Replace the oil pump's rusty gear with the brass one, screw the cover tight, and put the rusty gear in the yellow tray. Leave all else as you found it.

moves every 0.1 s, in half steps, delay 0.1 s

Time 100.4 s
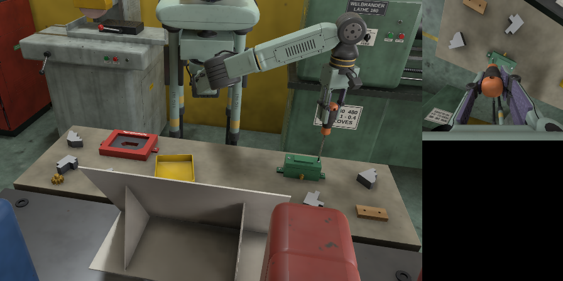C532 R590615473500600500407500463031e512594494

R496506499500376500500e494502498
R499506498500376500500e496500499
R499506498499376502500e498502499
R499506498499376502500e498502499
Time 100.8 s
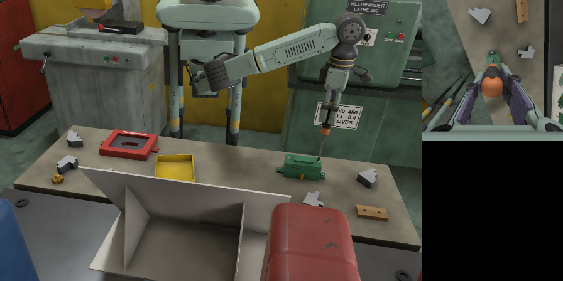C532 R590615473501600500468500405031e512595493

R499506498500378500500e498502499
R499506496500378500500e499502498
R501506496500376500500e499502498
R501506498500378500500e501502498
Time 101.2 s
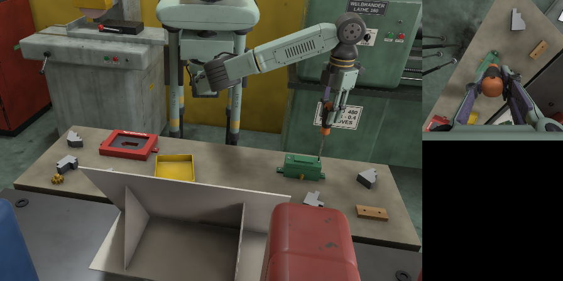C532 R590615472500600500553500415031e512595493

R501506498500378500500e498502499
R501506498500378500500e498502499
R502506499500376500500e502502499
R502506499500382500500e501504498
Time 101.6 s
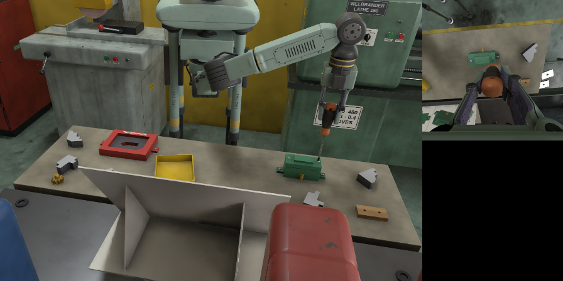C532 R590615472500600500599500485031e512595493

R502506499500428500500
R501506498500472500500
hold
hold
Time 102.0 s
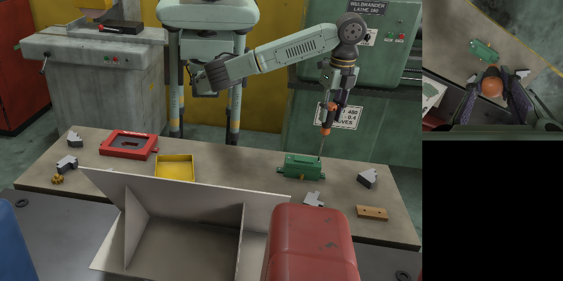C532 R590615472500600500592500539031e513595493

R501500498500498500500
R500492500500506500500e500486508
R500492500500548500500e495478511
R499496502498592499500
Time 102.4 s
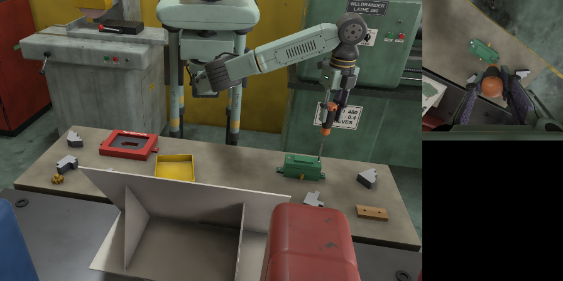C532 R590614472500600500592500538031e513594494

R499502502500614500500
R498502499500618500500
R498498501500618500500
R499498502500622500500
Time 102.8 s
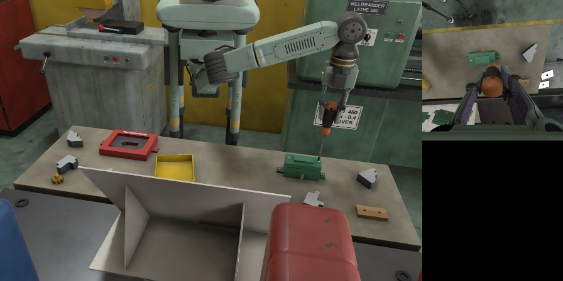C532 R590614472500600500594500465031e511590496

R499500502500622500500
R502500501500620500500e496490509
R499498502500618500500e499500502
R501500502500618500500e501504498
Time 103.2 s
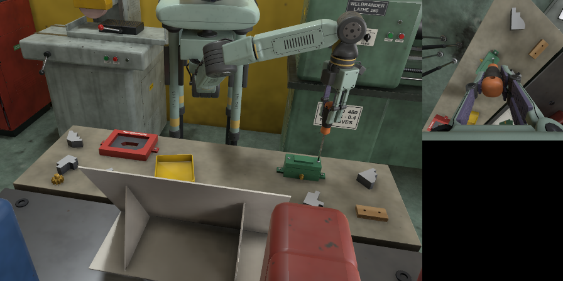C532 R590614472500600500532500405031e510586498

R502500501500620500500e501502498
R502500501500620500500e500500500
R502500501500620500500e500500500
R502500501500622500500e502500501
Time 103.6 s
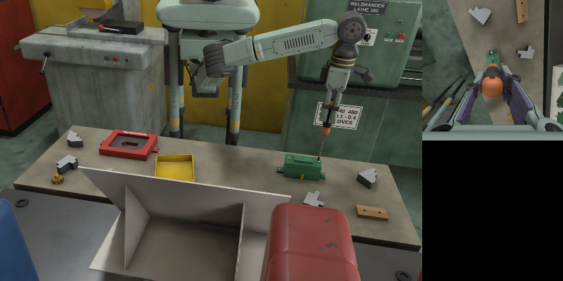C532 R590614472500600500449500414031e510586498

R502500501500620500500e502500501
R500498500499620502500e501500502
R500498500499624502500e502500501
R501500498500622500500e502500501
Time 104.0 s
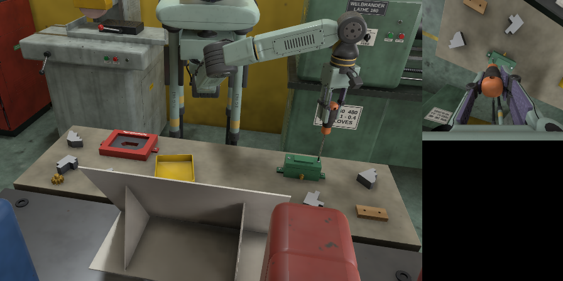C532 R590614473500600500401500484031e510586498

R501500498500620500500e500502500
R501500498500622500500e502500501
R501500498500618500500e502500499
R501500498500610500500e500500500
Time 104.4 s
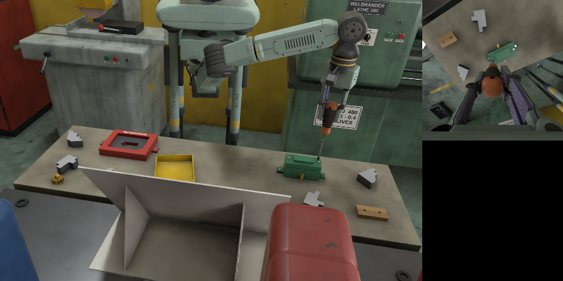C532 R590614472500600500419500558031e511586498

R500506500500574500500
R500510500500520500500
R499508502500456500500
R500506500502408501500
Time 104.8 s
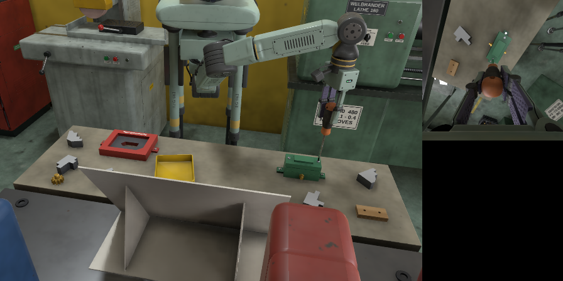C532 R590615472500600500469500595031e510586498

R500506500501382502500
R499506502501376502500
R499506502500378500500
R498506499502376501500
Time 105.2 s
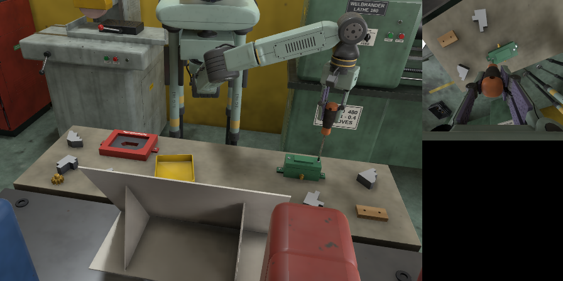C532 R591615472500600500412500548031e511590496

R498506499502378501500
R498506499500376500500
R498506499500376500500
R498506499499376502500e499508496
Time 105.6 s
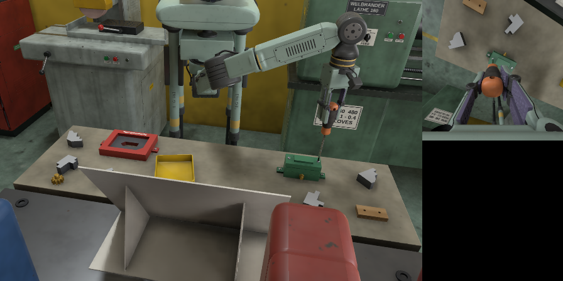C532 R590615473500600500407500464031e512594494

R498506499499378502500e496500499
R499506498500378500500e496500499
R499506498500378500500e498502499
R499506498500376500500e498502499
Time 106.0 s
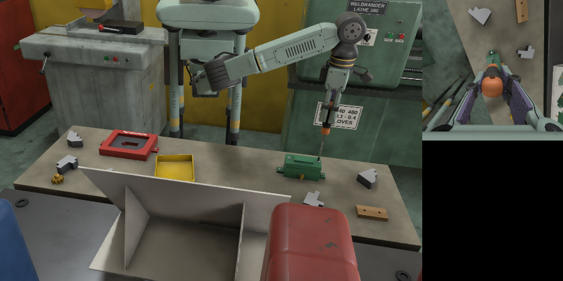C532 R590615473500600500468500405031e512595493

R499506498499376502500e498502499
R499506496500376500500e499502498
R501506496500376500500e499502498
R501506496500376500500e501502498
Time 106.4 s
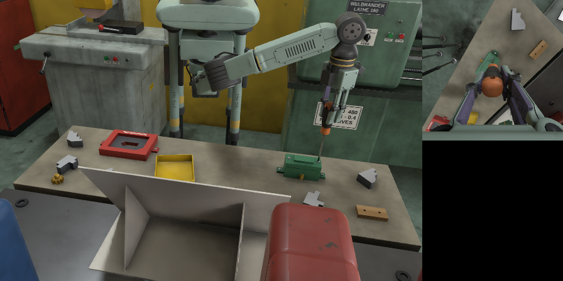C532 R590614472500600500552500415031e512595493

R501506498500376500500e501502498
R501506498500378500500e498502499
R502506499500378500500e500502500
R502506499500384500500e502502499
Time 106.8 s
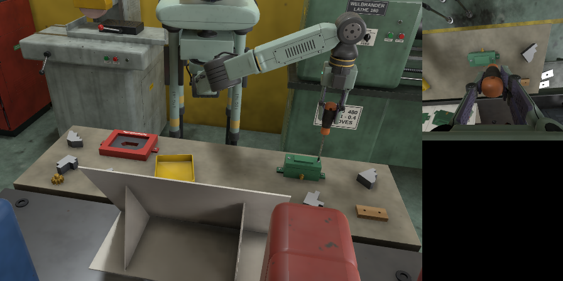C532 R590614472500600500599500485031e512595493

R502506499500424500500
hold
hold
R501506498500498500500
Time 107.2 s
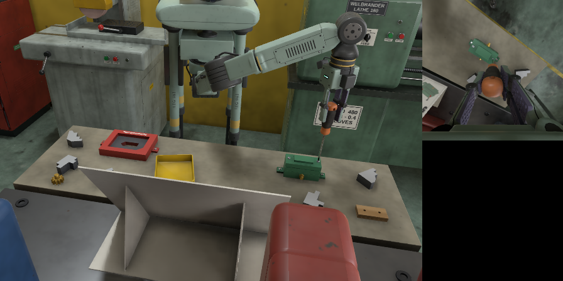C532 R590614472500600500592500539031e512595493

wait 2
R500498500
R500492500500506500500e498486508
R500492500500546500500
R500496500500592500500
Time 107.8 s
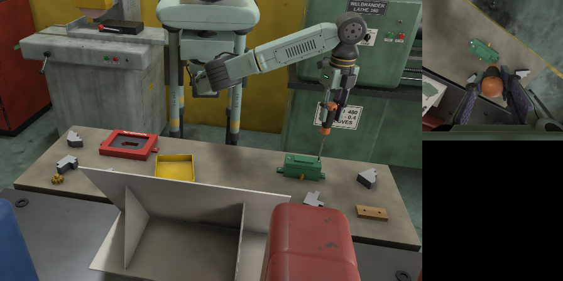C532 R590614472500600500592500539031e512594494

R499502502500614500500
R498502501500622500500
R498498501500620500500
R499498502500622500500
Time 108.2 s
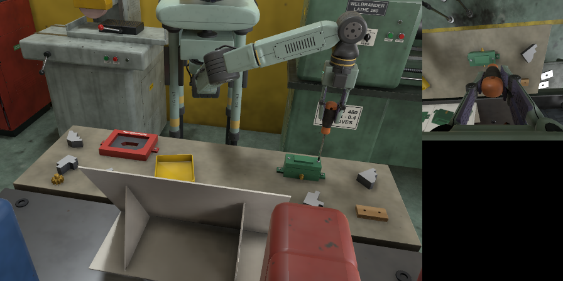C532 R590614472500600500594500466031e511590496

R501500502500622500500
R500500500500622500500e497490505
R500498500500620500500e498500499
R500500500500618500500e498502499
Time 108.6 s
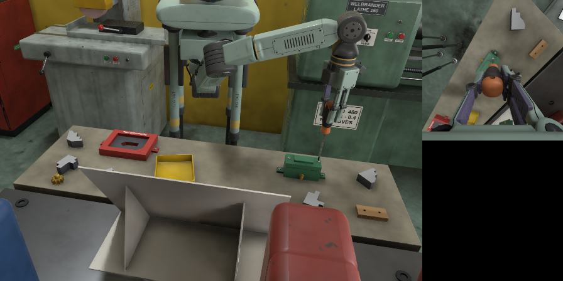C532 R590614472500600500532500405031e510586498

R501500502500620500500e500500500
R501500502498622499500e500500500
R502500501500622500500e502500501
R502500501500622500500e502500501
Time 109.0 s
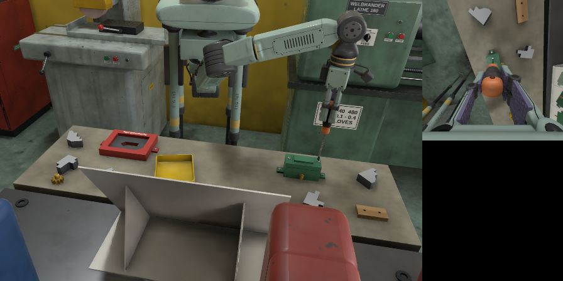C532 R590614473500600500449500414031e510586498

R502498501500620500500e502500501
R502500501500620500500e502500501
R501500498500620500500e502502501
R501500498500620500500e502500501
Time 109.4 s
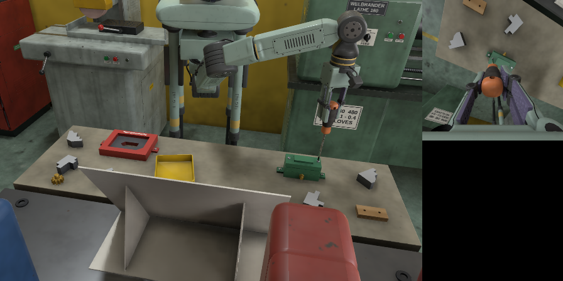C532 R590614473500600500401500485031e510586498

R501500498500620500500e502500499
R501500498500622500500e502500499
R501500498500618500500e502500501
R500500500500614500500e502500501
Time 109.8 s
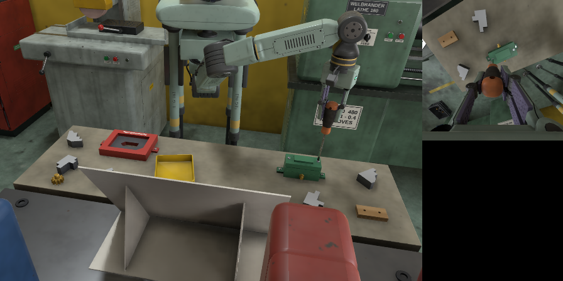C532 R590614472500600500425500566031e511586498

R500504500500570500500
R500510500500520500500
R500508500500456500500
R500506500502408501500
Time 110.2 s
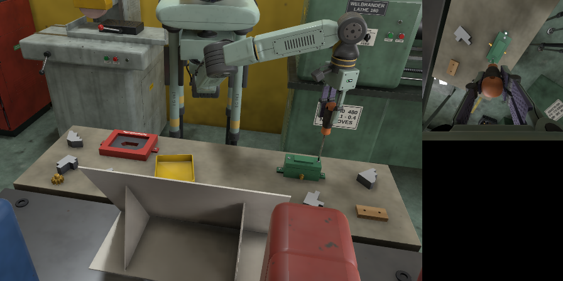C532 R590614472500600500469500595031e510587498

R500506500501384502500
R499506502500378500500
R498506501500378500500
R498506499502376501500
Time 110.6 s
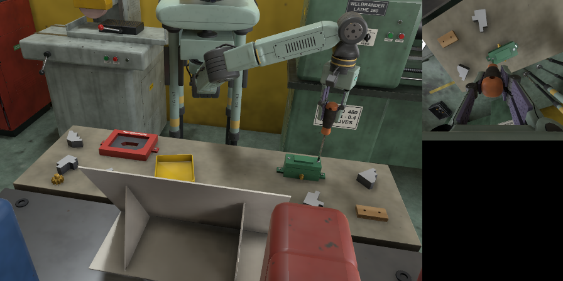C532 R590614473500600500412500548031e511590496

R498506499501378502500
R498506499499376502500
R498506499500378500500e500512492
R498506499500378500500e499504496
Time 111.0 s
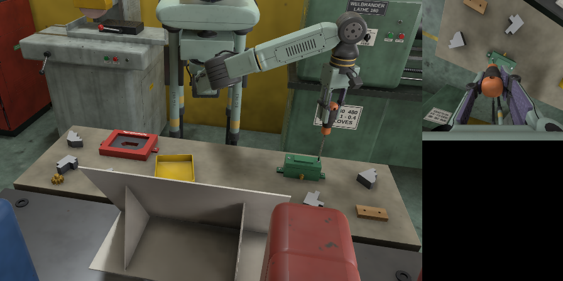C532 R590614473500600500407500463031e512594494

R499506498499376502500e498502499
R499506498499376502500e498502499
R499506498500378500500e497502497
R499506498500376500500e496502499
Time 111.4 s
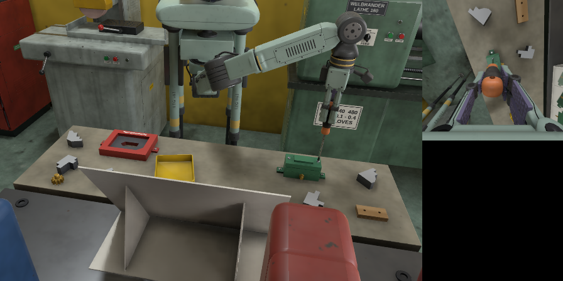C532 R590614473500600500458500409031e512595494

R499506498500376500500e498502499
R501506496500378500500e499504498
R501506496500378500500e499504498
R501506496500376500500e498502499
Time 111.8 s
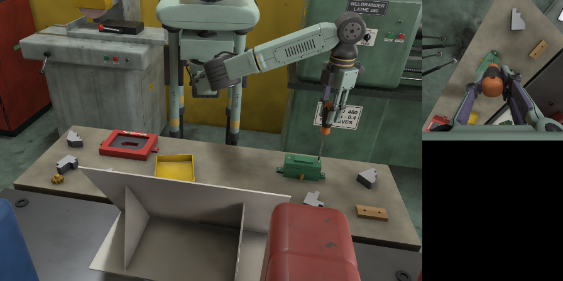C532 R590614472500600500552500415031e512595493

R501506498500378500500
R501506498500376500500e499502498
R502506499500376500500e498500499
R502506499500382500500e500500500
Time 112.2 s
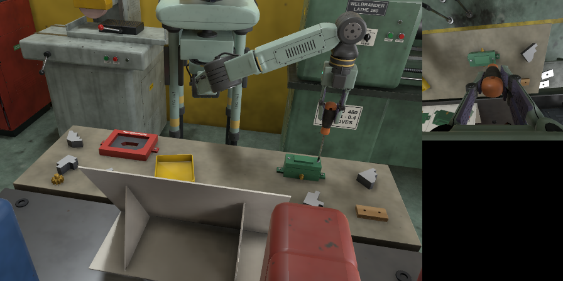C532 R590614472500600500599500485031e512595493

R502506499500424500500
hold
hold
hold
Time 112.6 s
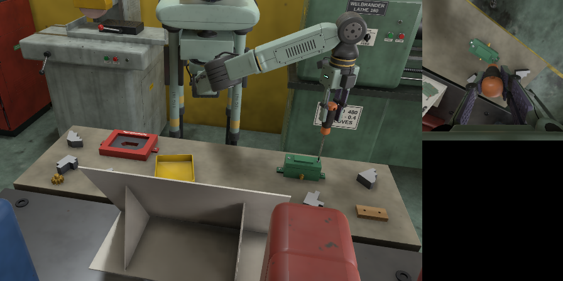C532 R590614472500600500592500539031e513595493

R501498498
R501492498500506500500e500486508
R500492500500546500500e495480511
R499498502498592499500e491478510
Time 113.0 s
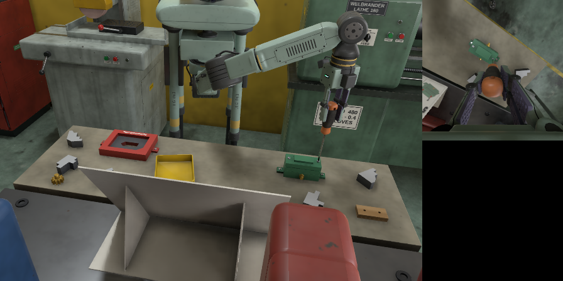C532 R590614472500600500593500538031e513594494

R499502502500616500500
R498502501500620500500
R498498501501622498500
R499498502501622498500
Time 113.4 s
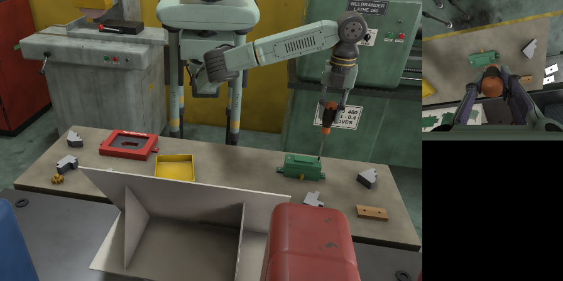C532 R590614472500600500589500455031e511590496

R499498502500620500500
R500500500500622500500e501492504
R499500502500622500500e501502498
R502500501500620500500e502504499
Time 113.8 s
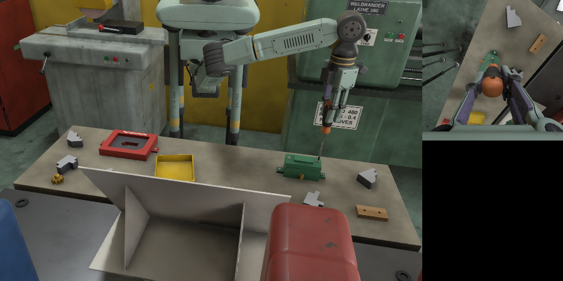C532 R590614472500600500522500402031e510586499

R502498501500618500500e502500501
R501500502500620500500e502500501
R501500502500620500500e500500500
R502500501500622500500e502500501
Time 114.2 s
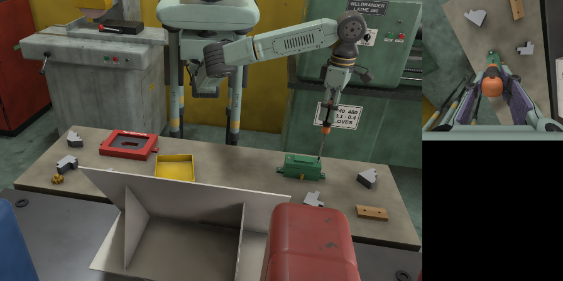C532 R590614473500600500439500421031e510586498

R502500499500618500500e502500501
R501500498500620500500e502500501
R500498500500620500500e502500501
R500500500500622500500e502500499
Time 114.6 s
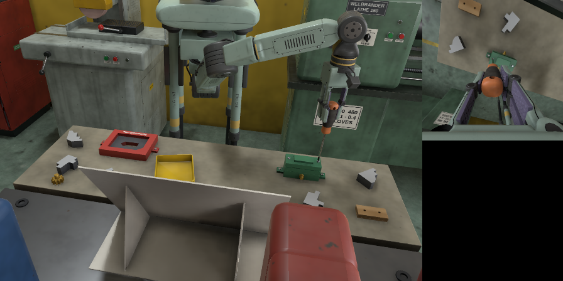C532 R590614472500600500400500495031e510586498

R502500499500622500500e502500499
R502500499500620500500e502500501
R501500498500622500500e502500501
R499500498500614500500e500500500
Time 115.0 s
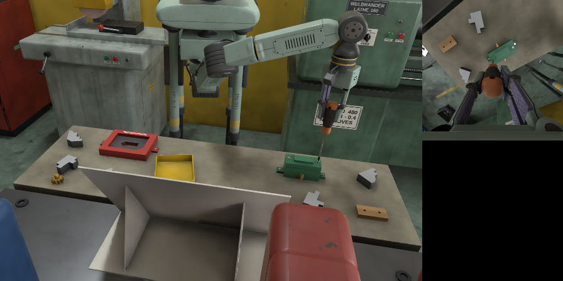C532 R591614472500600500424500566031e511586498

R498506499500572500500
R500510500500518500500
R500508500502456501500
R500506500502408501500
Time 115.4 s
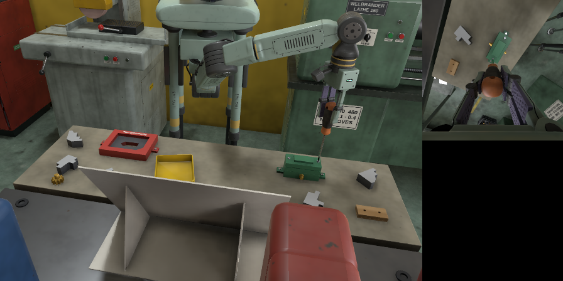C532 R590614472500600500465500594031e510586498

R499506502502382501500
R499506502500376500500
R499506502499378502500
R500506500501380502500
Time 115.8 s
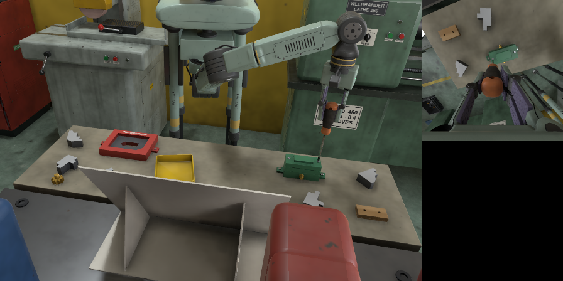C532 R590614473501600500407501537031e511590496

R498506499502378501500
R498506499502378501500
R498506499500378500500e500512494
R498506499499376502500
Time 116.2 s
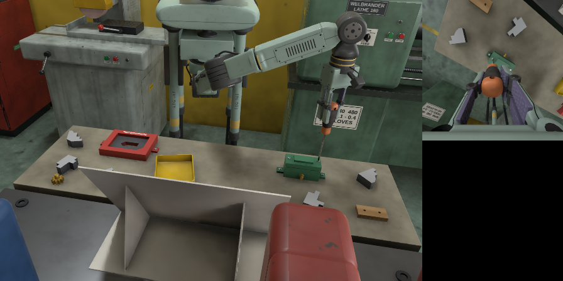C532 R590614473500600500407500464031e512594494

R498506499500378500500e496502499
R499506498500380500500
R499506498500378500500e496500499
R499506498499378502500e498498499
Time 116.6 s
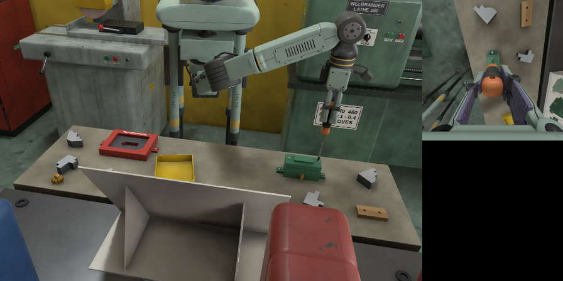C532 R590614473501600500479500402031e512595493

R499506498499376502500e498500499
R499506498500378500500e498502499
R501506496500376500500e498502499
R501506496500378500500e501502498
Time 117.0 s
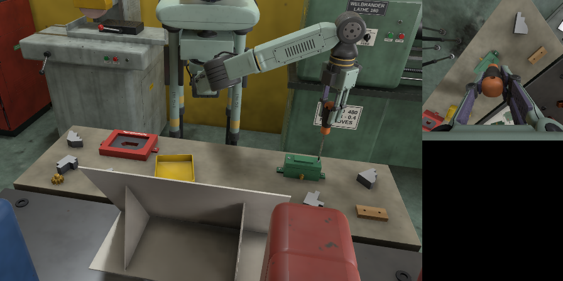C532 R589614472501600500562500421031e512595494

R501506496500376500500e501502498
R501506498500378500500e501502498
R502506499500380500500e501502498
R502506499500384500500e501502498
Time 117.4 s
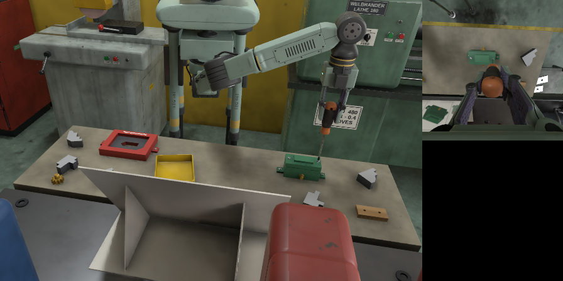C532 R590614472500600500600500497031e512595494

R502508499500426500500
hold
hold
hold
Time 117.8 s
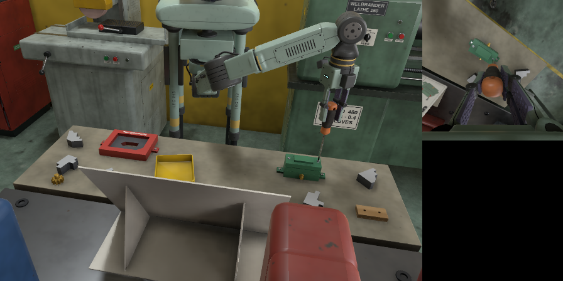C532 R590614472500600500592500539031e512595493

R501500498
R501492498500506500500e500488508
R500492500500546500500e497480512
R499496502498592499500
R499500502500614500500
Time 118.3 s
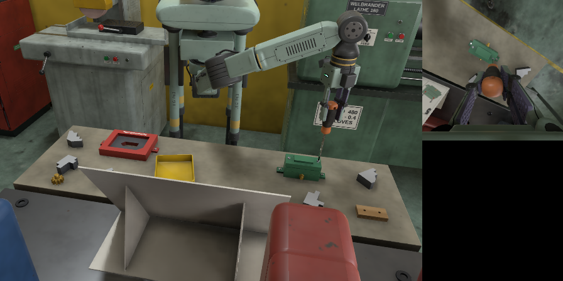C532 R590613472500600500596500526031e512593495

R498502499500620500500
R498500501500622500500
R499500502500622500500
R499498502500622500500
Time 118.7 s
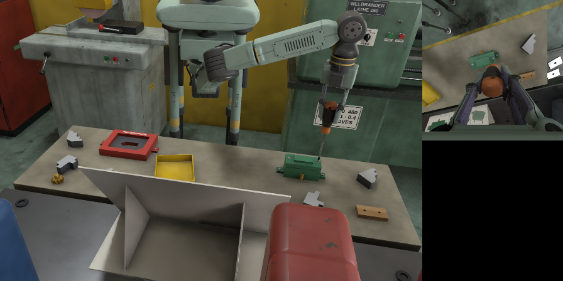C532 R590614472500600500584500446031e511588497

R501498502500620500500e497492505
R501500502498618499500e498502499
R502502501500620500500e501504498
R500500500500622500500e500500500
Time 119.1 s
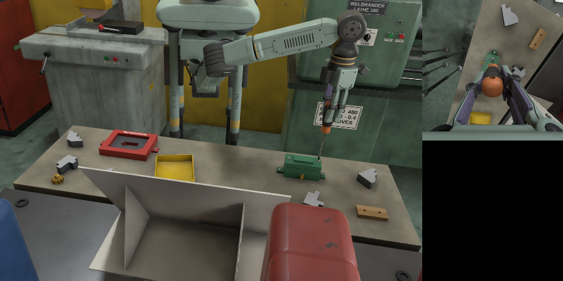C532 R590613472500600500512500401031e510586498

R500498500500622500500e500500500
R502500501500620500500e502500501
R502500501500622500500e502500501
R502500501500620500500e502500501
